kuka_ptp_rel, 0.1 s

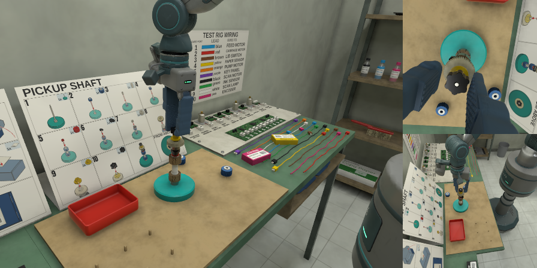R joints -12 40 87 0 52 127, 635 126 988, 0 0 -100, 90 -43 1, 34. Torso joints 221. Base. Camera 283 630 1248, 43 -80 -41, -87 -50 6

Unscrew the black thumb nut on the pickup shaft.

PTP_REL {A1 -0.05, A2 0.01, A3 0.25, A4 0.00, A5 -0.26, A6 0.06}
